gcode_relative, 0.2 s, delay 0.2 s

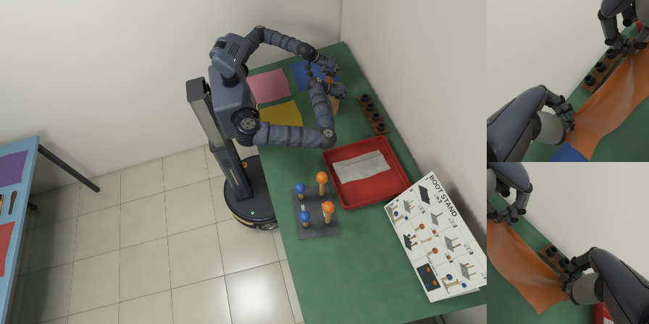R 546 26 154, 15 -1 -99, 97 18 15, 0, tips 18 48 121, 23 60 125, 7 55 125, -10 43 56, -22 42 51. L 558 202 145, 15 -1 -99, -94 31 -15, 0, tips 18 -47 120, 23 -61 126, 6 -58 124, -10 -43 56, -22 -42 51. Base. Camera 155 -1064 1489, -10 53 -84, 97 -15 -21

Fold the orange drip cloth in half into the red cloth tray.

T1 G91 G1 X-4.6 Y18.9 Z18.3 A0.1 B0.0 C-6.4 S0.0
T2 G91 G1 X14.2 Y14.0 Z17.8 A0.1 B0.1 C-6.2 S0.0
